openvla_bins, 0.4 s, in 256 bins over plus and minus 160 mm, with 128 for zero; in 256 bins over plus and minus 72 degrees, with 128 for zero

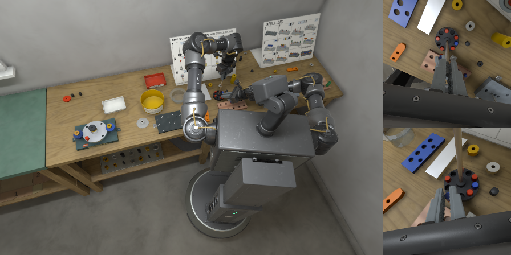R 213 -210 1459, -70 -3 72, 48 -76 43, 10. L 196 -311 1370, -4 48 88, 82 -48 30, 7. Base. Camera 1244, 4 -48 -88

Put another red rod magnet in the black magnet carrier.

109 122 137 128 128 128 20 128 128 128 128 128 128 0 128 128 128
